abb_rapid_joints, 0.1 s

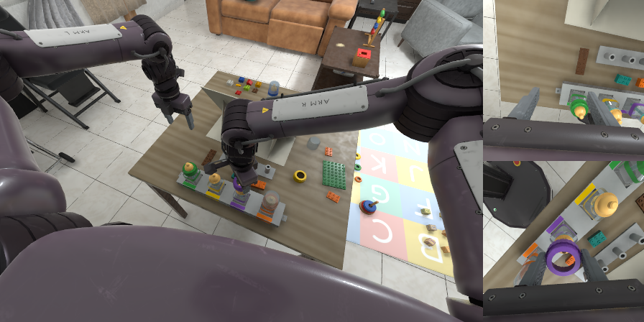R joints 101 -4 -112 95 -67 8 -121, 376 84 176, 0 0 -100, 76 65 0, 55. L joints 111 52 -122 86 -76 14 -63, 525 350 234, 0 0 -100, -9 -100 0, 76. Torso joints 779. Base. Head 14 57. Camera 124 20 716, 52 13 -84, 25 -97 0
T_ROB_R: MoveAbsJ [101.0,-4.2,-111.7,95.3,-66.6,8.5,-121.3], vmax, fine, tool0;
T_ROB_R: g_MoveTo 54.5;
T_ROB_L: MoveAbsJ [111.2,52.0,-122.0,86.4,-75.9,13.7,-62.8], vmax, fine, tool0;
T_ROB_L: g_MoveTo 76.3;
Set_torso [779.1];
Set_base [0.0,0.0,0.0];
Set_head [14.3,57.4];

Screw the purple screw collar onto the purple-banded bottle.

T_ROB_R: MoveAbsJ [100.3,-4.5,-112.5,94.7,-66.0,7.9,-121.7], vmax, fine, tool0;
T_ROB_R: g_MoveTo 47.6;
Set_base [0.1,0.1,0.0];
